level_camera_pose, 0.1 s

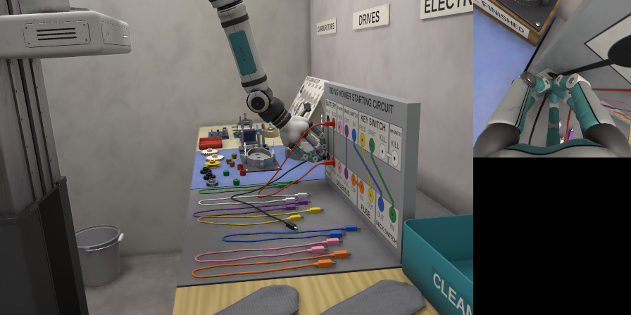R 235 320 1208, 69 72 1, -21 21 -95, 5, tips 0 -9 142, 7 -2 141, 5 8 141, -4 13 144, -12 -8 143. Base. Camera 416, -2 25 97, 100 6 0
R559580552569572501479521405005t500500500i500500500m500500500r500500500l500500500 B500500500

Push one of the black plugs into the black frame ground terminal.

R559580552570572501479521405005t500514490i481506484m488482484r510473478l520519482
